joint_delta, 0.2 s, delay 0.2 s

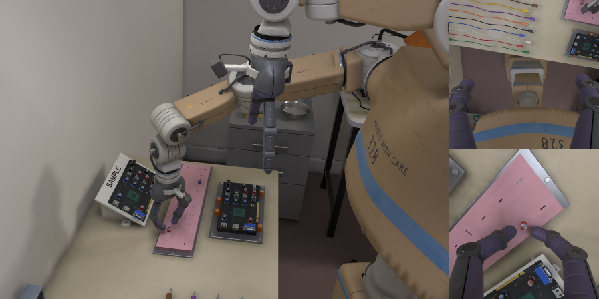R joints 80 8 -111 32 -68 13 86, 501 -260 50, 0 0 -100, 84 55 0, 18, tips 0 -18 146, 0 17 147. L joints 158 -16 -133 74 -32 78 -72, 347 8 470, 0 0 -100, 0 -100 0, 126, tips 0 75 146, 0 -74 147. Torso joints 571. Base. Camera 493 626 848, -12 -83 -54, -99 11 6

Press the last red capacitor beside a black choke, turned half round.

R490489487475510513494501t500500500i500500500 B500500500
